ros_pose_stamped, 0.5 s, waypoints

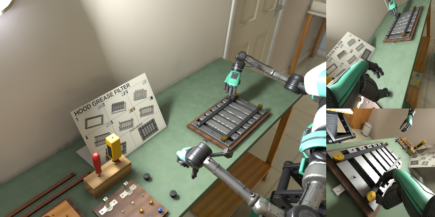R 531 -278 54, 0 0 -100, -6 100 0, 28, tips 12 28 123, 24 71 126, 6 71 125, -10 40 66, -21 39 59. L 470 402 154, 0 1 -100, -63 78 1, 37, tips 15 -21 125, 24 -73 125, 7 -73 125, -10 -40 66, -21 -40 59. Base. Camera 227 1053 991, 39 -68 -62, -87 -50 1
right_pose: {position: {x: 0.5308, y: -0.2784, z: 0.0541}, orientation: {x: 0.031, y: -1.000, z: -0.001, w: 0.002}}
right_gripper: {position: 0.0278}
right_thumb: {thumb_x: 0.0122, thumb_y: 0.0281, thumb_z: 0.1232}
right_index: {index_x: 0.0239, index_y: 0.0709, index_z: 0.1256}
right_middle: {middle_x: 0.0058, middle_y: 0.0708, middle_z: 0.1253}
right_ring: {ring_x: -0.0098, ring_y: 0.0403, ring_z: 0.0661}
right_little: {little_x: -0.0214, little_y: 0.0392, little_z: 0.0592}
left_pose: {position: {x: 0.4705, y: 0.4019, z: 0.1541}, orientation: {x: 0.332, y: -0.943, z: -0.004, w: 0.000}}
left_gripper: {position: 0.0370}
left_thumb: {thumb_x: 0.0153, thumb_y: -0.0209, thumb_z: 0.1245}
left_index: {index_x: 0.0238, index_y: -0.0730, index_z: 0.1253}
left_middle: {middle_x: 0.0066, middle_y: -0.0727, middle_z: 0.1249}
left_ring: {ring_x: -0.0100, ring_y: -0.0402, ring_z: 0.0661}
left_little: {little_x: -0.0211, little_y: -0.0395, little_z: 0.0593}
base: {forward: 0.0000, left: 0.0000, turn_left: 0.000}

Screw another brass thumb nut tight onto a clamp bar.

right_pose: {position: {x: 0.5160, y: -0.3040, z: 0.0543}, orientation: {x: 0.030, y: -1.000, z: 0.000, w: 0.001}}
right_gripper: {position: 0.0353}
right_thumb: {thumb_x: 0.0165, thumb_y: 0.0207, thumb_z: 0.1243}
right_middle: {middle_x: 0.0058, middle_y: 0.0704, middle_z: 0.1253}
right_ring: {ring_x: -0.0098, ring_y: 0.0405, ring_z: 0.0661}
right_little: {little_x: -0.0210, little_y: 0.0392, little_z: 0.0591}
left_pose: {position: {x: 0.4702, y: 0.4015, z: 0.1545}, orientation: {x: 0.332, y: -0.943, z: -0.004, w: 0.000}}
left_thumb: {thumb_x: 0.0154, thumb_y: -0.0207, thumb_z: 0.1245}
left_index: {index_x: 0.0238, index_y: -0.0734, index_z: 0.1252}
left_middle: {middle_x: 0.0066, middle_y: -0.0728, middle_z: 0.1249}
left_little: {little_x: -0.0209, little_y: -0.0395, little_z: 0.0593}
base: {forward: -0.0001, left: -0.0001, turn_left: 0.000}
